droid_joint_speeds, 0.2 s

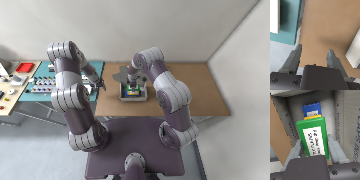R joints -26 44 23 83 0 30 -64, 453 -2 123, 0 -1 -100, 100 0 0, 56. L joints 12 41 16 102 0 21 -10, 439 273 130, 0 0 -100, 4 -100 0, 60. Torso joints 777. Base. Camera 10 -1 856, 49 -2 -87, -3 -100 0

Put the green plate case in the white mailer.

[0.01, 0.38, 0.07, -0.23, 0.00, -0.21, -0.01, 0.51, 0.00, 0.00, 0.00, -0.01, 0.00, 0.01, 0.00, 0.36, 0.000, 0.000, 0.000, 0.00]
